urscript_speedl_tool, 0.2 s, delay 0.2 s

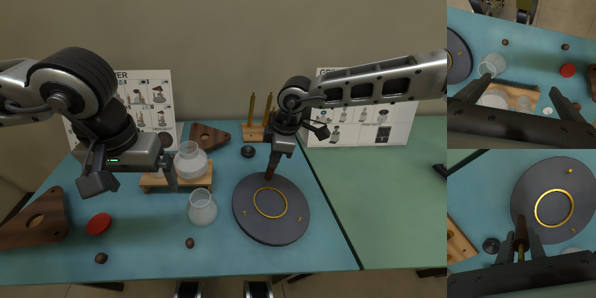R 149 379 322, 0 100 0, -18 0 -98, 24. L -160 292 181, 0 100 0, -100 0 0, 110. Base. Head 0 46. Camera 496, 0 72 69, 100 0 0

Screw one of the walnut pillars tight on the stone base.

speedl(in_tool([0.001, 0.004, 0.000, 0.00, 0.00, -0.02]), a=5) # right
rq_move(165) # right
speedl(in_tool([0.000, 0.000, 0.000, 0.00, 0.00, 0.00]), a=5) # left
rq_move(0) # left
set_base([0.000, 0.000, 0.00])
set_head([0.00, 0.00])
